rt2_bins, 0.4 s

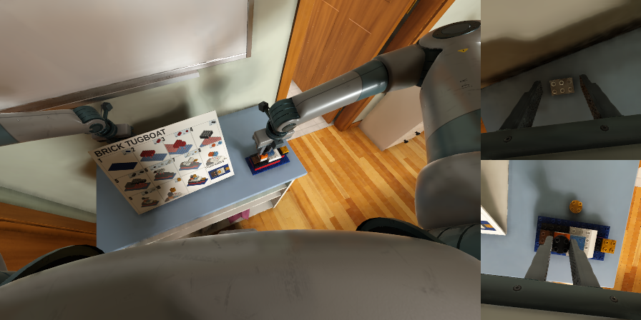R 494 -136 116, 20 6 -98, 29 -96 0, 30. L 623 455 49, 31 3 -95, 8 -100 0, 68. Base. Head -5 61. Camera 121 -4 716, 49 -4 -87, -9 -100 0

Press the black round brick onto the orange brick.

0 129 127 124 128 130 128 254 128 128 128 128 128 128 119 128 128 128 128 128
